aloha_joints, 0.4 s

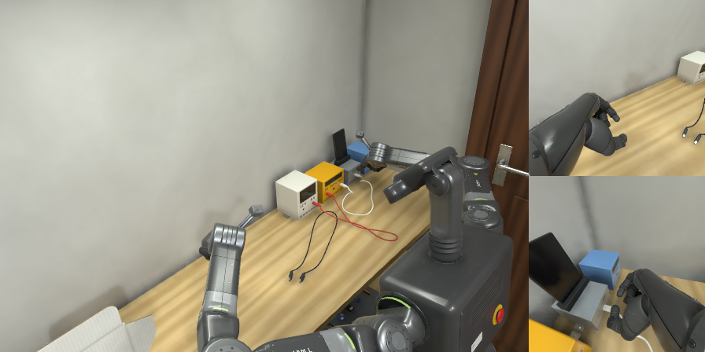R joints 88 65 -82 80 39 -70 128, 631 -556 85, 62 3 -78, 0 -100 -3, 8, tips 18 31 106, 18 64 108, 6 44 74, -10 41 64, -22 39 58. L joints 145 67 -120 117 93 -52 58, 492 227 231, 7 -37 -92, -100 1 -8, 14, tips 15 -27 124, 15 -68 125, 6 -43 74, -10 -40 66, -22 -39 60. Torso joints 208. Base. Camera -257 757 1012, 64 -57 -52, -70 -71 -7
[2.534, 1.171, -2.098, 2.038, 1.619, -0.915, 1.004, 0.14, 0.015, -0.027, 0.124, 0.015, -0.068, 0.125, 0.006, -0.043, 0.074, -0.010, -0.040, 0.066, -0.022, -0.039, 0.060, 1.531, 1.143, -1.425, 1.401, 0.681, -1.213, 2.228, 0.08, 0.018, 0.031, 0.106, 0.018, 0.064, 0.108, 0.006, 0.044, 0.074, -0.010, 0.041, 0.064, -0.022, 0.039, 0.058, 0.208, 0.000, 0.000, 0.000]

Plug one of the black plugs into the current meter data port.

[2.534, 1.171, -2.098, 2.038, 1.620, -0.916, 1.005, 0.15, 0.015, -0.026, 0.124, 0.014, -0.068, 0.125, 0.006, -0.043, 0.074, -0.010, -0.040, 0.066, -0.021, -0.039, 0.059, 1.532, 1.155, -1.421, 1.450, 0.682, -1.232, 2.223, 0.09, 0.018, 0.031, 0.106, 0.018, 0.063, 0.107, 0.006, 0.044, 0.074, -0.010, 0.040, 0.066, -0.021, 0.039, 0.058, 0.208, 0.000, 0.000, 0.000]
